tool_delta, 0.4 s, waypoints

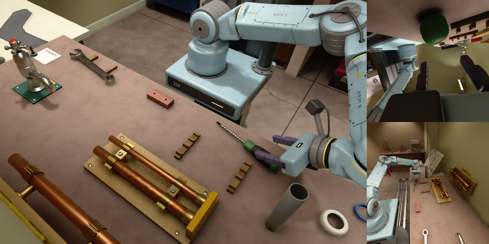R 233 461 358, -59 50 64, -74 -2 -67, 59. Camera 530, 2 75 66, 100 -3 0

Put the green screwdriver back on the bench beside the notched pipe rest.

R447501470500500500513
